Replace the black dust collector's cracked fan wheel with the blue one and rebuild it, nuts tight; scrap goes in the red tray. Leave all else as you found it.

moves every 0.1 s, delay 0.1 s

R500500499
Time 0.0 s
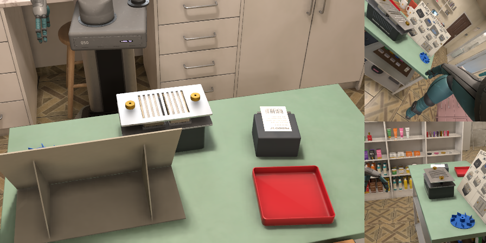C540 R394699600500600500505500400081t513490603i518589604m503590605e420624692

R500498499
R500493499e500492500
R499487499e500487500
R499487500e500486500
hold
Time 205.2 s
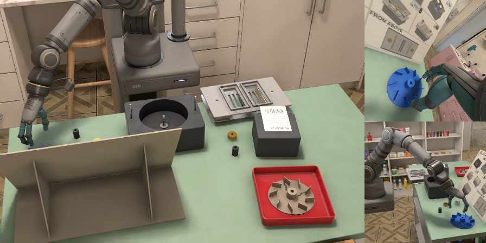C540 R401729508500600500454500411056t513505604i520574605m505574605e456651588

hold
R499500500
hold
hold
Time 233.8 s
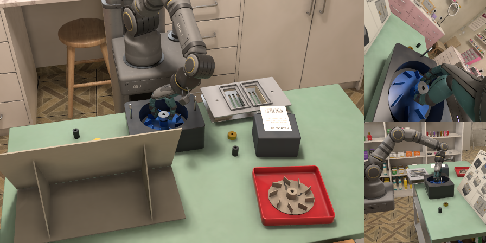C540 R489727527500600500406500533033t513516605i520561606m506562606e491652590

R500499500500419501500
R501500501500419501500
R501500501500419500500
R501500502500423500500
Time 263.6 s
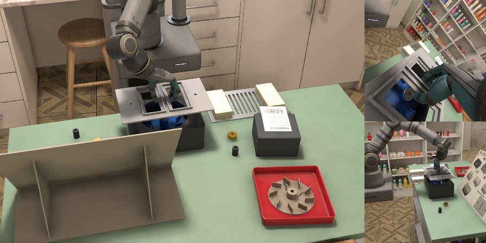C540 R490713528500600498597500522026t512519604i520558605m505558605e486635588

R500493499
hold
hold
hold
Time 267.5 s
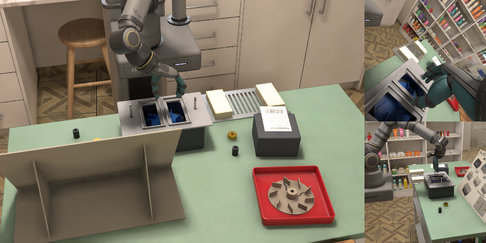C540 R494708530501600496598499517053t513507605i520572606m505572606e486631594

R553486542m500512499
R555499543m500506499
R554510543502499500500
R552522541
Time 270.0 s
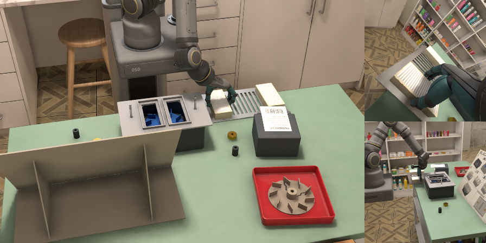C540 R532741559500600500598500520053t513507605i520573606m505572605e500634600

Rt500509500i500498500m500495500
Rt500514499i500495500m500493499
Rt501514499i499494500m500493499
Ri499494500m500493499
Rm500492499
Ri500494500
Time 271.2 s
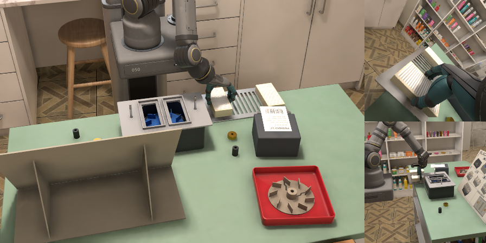C540 R532737559500600500598500520051t513508605i520572606m506572605e498632602

R482433488
R474435483
R465442476
R456452471
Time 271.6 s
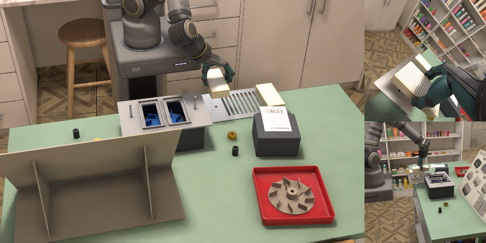C540 R529719557500600500598500520051t513508605i520572606m506572605e488624610

R449464466
R444476462
R441488460e507512472
R440499459
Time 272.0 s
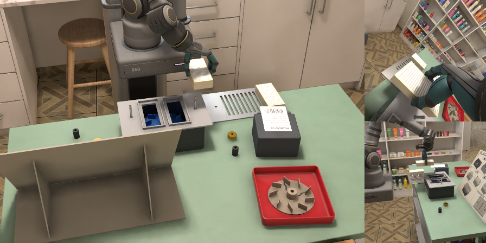C540 R513703546500600500598500520051t513508605i520572606m506572605e483623608

R440508460
R441516460500501501500
R445523463
R451529467500501500500
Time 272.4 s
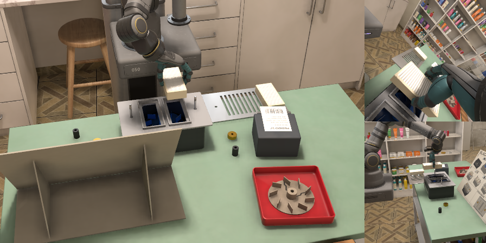C540 R494704534500600500598500520051t513508605i520572606m506572605e485629596

R463529476
R478525486
R490519494
R497513498e503508494
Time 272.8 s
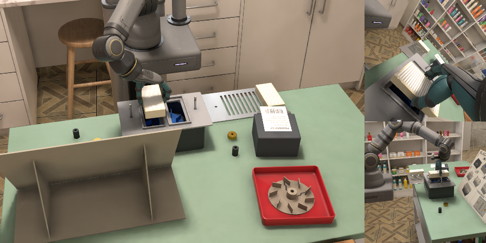C540 R481713525500600501598500519051t513508605i520572606m506572605e483638584

hold
hold
hold
hold
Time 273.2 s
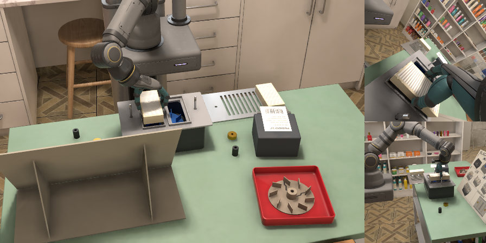C540 R480716525500600500598500519051t513508605i520572606m506572605e484640582

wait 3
R499502499
R499504499
R499506499
R500507500
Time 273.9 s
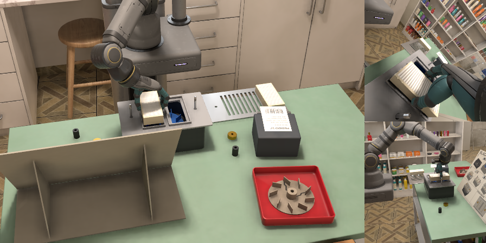C540 R480717524500600500598500519051t513508605i520572606m506572605e484640582

R500508500
R500508500
R499506500
hold
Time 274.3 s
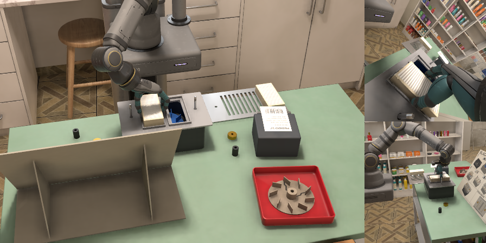C540 R480719524500600500598500519051t513508605i520572606m506572605e484641581

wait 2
Rt500507500i500497500m500496500
R500499500t501500500i500499500m500499500
R500494500t500499500i500501500m500501500
R500489500t500499500i500502500m500502500
R499480500t500498500i500503500m500503500
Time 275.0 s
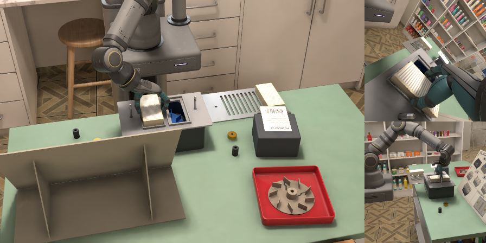C540 R480720524500600500598500519054t514506605i520573606m506573606e484641581

R501474501t500498500i500503500m500503500
R513470506t500491500i500508500m500508500
R528471513t499486499i500513499m500513500
R544477521t499487499m500512500e513478531
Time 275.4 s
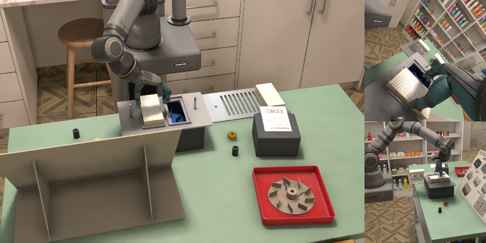C540 R481713525500600500598500519061t513503605i520577606m506577606e483638584

R555486527
R561494530
R564500531
R565503531
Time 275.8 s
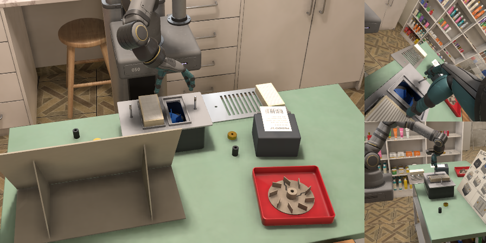C540 R499707533500600500598500519081t512491604i520588605m506589606e487631595

R565506531
R564508532500499500500e509494523
R564510531e511496520
R564512532e513499517
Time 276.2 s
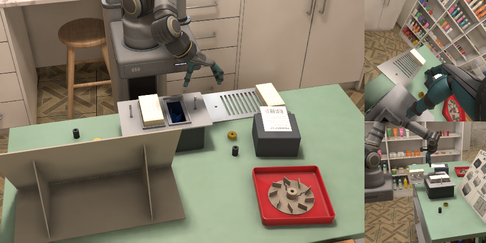C540 R520709543499600500598501520081t512491603i520588605m506589606e489627603

R564513531e514501514
R563515531e516503511
R563516531e519505509
R562518531e521508508
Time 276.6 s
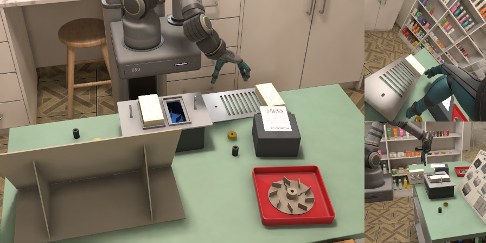C540 R541713553499600500598501520081t512491603i520588605m506589606e494627608

R562520530e524511507
R561523529e526514505
R559527528e529517504
R551532525
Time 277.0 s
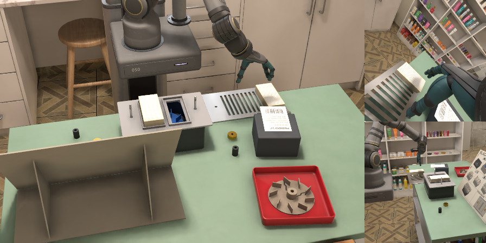C540 R561720562499600500598501520081t512491603i520588605m506589606e502630610

R541535521
R526532513
R513525506
R505516502
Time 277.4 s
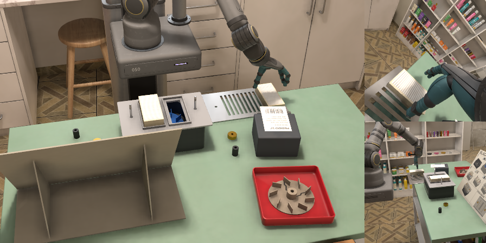C540 R574731568499600500598501520081t512491603i520588605m506589606e510636610

R501509500
R500505500
hold
hold
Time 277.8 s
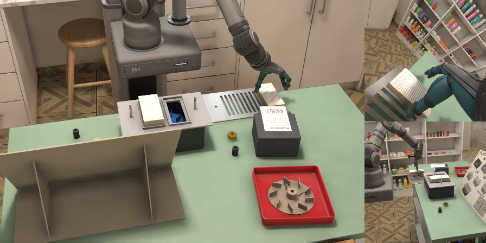C540 R575734569499600500598501520081t512491603i520588605m506589606e512639609

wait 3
R498499499
hold
hold
R499499499
hold
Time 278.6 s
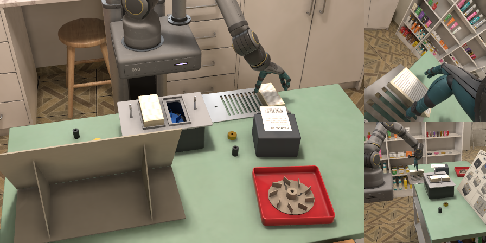C540 R574734568500600500598500520081t512491603i520588605m506589606e512639609

hold
R499509498t500509501i500493501m499495500
R499517496500499500500t500515501i500488501m499490500
R499520496t500515501i500488501m500489500
R498518497t500512500i500490500m500489500
R499512499500499499500t500504500i500491500m500489500
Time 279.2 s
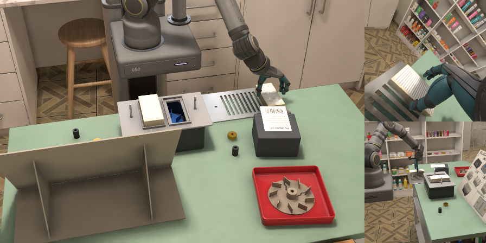C540 R574738568499600500598501521063t513503605i520577606m505580606e513641607

Rt500502500i500502500m500497500
R499503500t500507500i500501500
Rt501514499i499499500m500500499
Rt501516498i499495500m500496499
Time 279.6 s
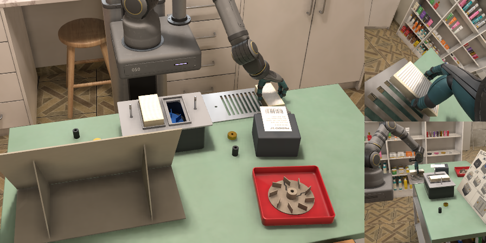C540 R574741567500600500598500521055t513507605i520575606m505574606e514642606

Rt501512499i499494500m500494499
Rt501512499i500492500m500491500
hold
Rm500492499
Rt500513498
R499498499
R499495499
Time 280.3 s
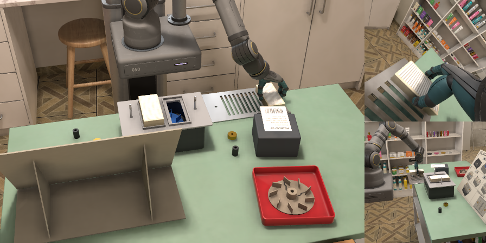C540 R574741568500600500598500521051t513510605i520574606m505574605e514642606

R494483497
R485465492e486482509
R473451486
R462447479
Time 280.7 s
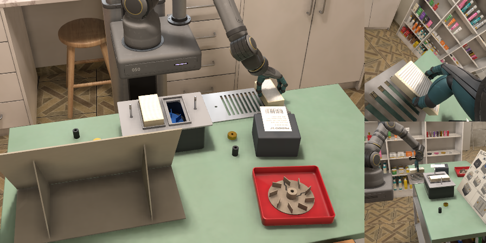C540 R572735566500600500598500521051t512510604i520574606m505574605e512640607

R453450475501501500500
R447454471
R443459469
R440462468500501501500
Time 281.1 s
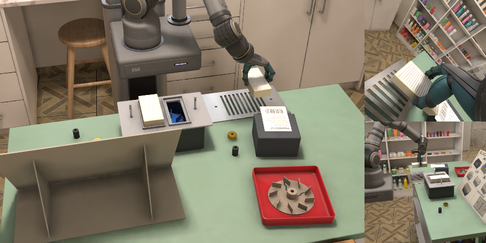C540 R558719559501600500598499521051t512510604i520574606m505574605e503632609

R438466467e477489497
R437469467e481493495
R436473466
R435476465
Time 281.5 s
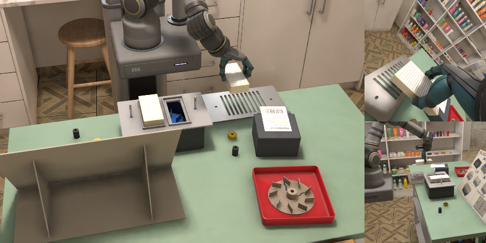C540 R539709549500600500598500520051t512510604i520574606m505574605e494627608

R434480465
R433485464501501500500
R433493465
R434502465e496515469
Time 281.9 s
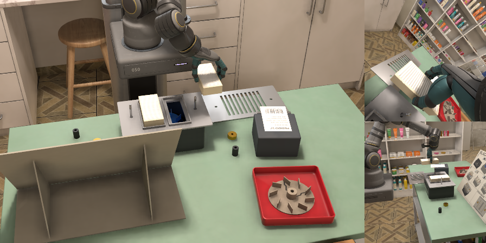C540 R518703538500600500598499520051t512510604i520574606m505574605e490627603

R442516469
R454531475
R469537484
R483532492
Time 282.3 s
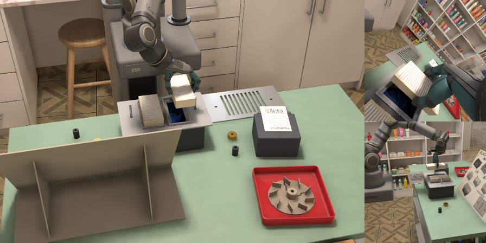C540 R500708529501600501598499519051t512510604i520574606m505574605e489633593

R492522496
R498514499
hold
R500504500
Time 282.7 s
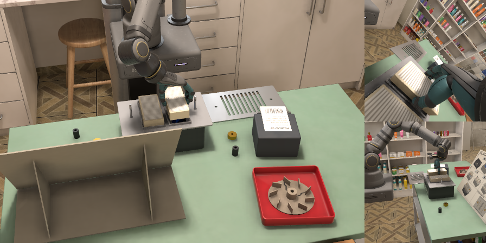C540 R498716527501600501598499519051t512510604i520574606m505574605e489636588

hold
hold
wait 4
Rt502514499
hold
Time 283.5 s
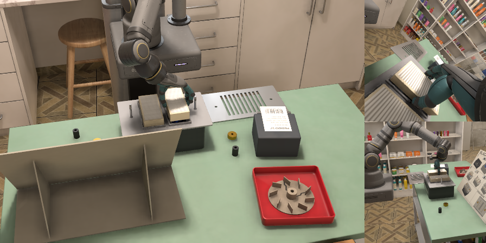C540 R498716527500600501598500519051t512510604i520574606m505574605e489637588

hold
R500501500499501501500
R500503501499502501500
R500506501
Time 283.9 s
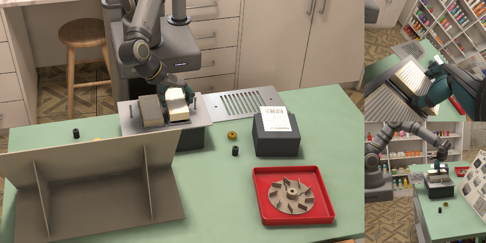C540 R498716527500600500598500519051t513510605i520574606m505574605e489637588

R500507500
R500508500
R500508500
R500506500t500514498
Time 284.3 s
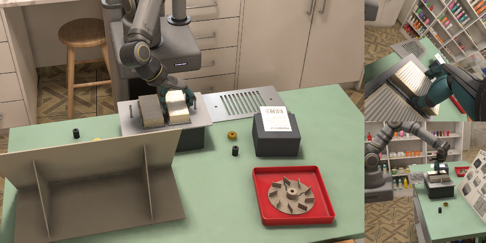C540 R498719527499600500598501517051t513510605i520574606m505574605e489637588

hold
R499501500
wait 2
Rt500507500i500497500m500497500
R499498500t500499500i500499500m500499500
R499494500i500501500m500501500
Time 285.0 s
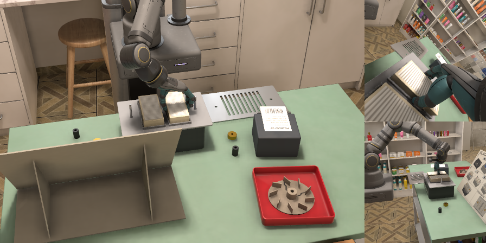C540 R498720528499600500598501517051t513510605i520574606m505574605e489637587

R500488500t500499500i500502500m500502500
R500480500t500498500i500503500m500502500
R502474499500503500500t500497500i500503500m500503500e500491510
R510469494500518500500m500503500e501486519
